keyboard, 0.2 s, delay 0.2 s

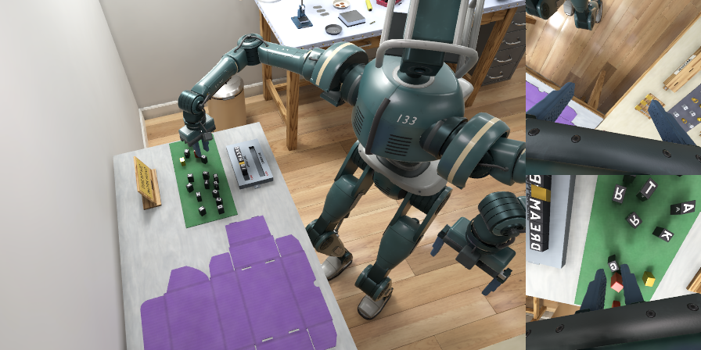R -244 970 921, 0 100 0, -70 0 -72, 23. L 386 790 383, 0 100 0, 66 0 -75, 110. Base. Camera 1031, -3 77 64, 100 4 0

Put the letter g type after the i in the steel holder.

R> f1 w1 e18
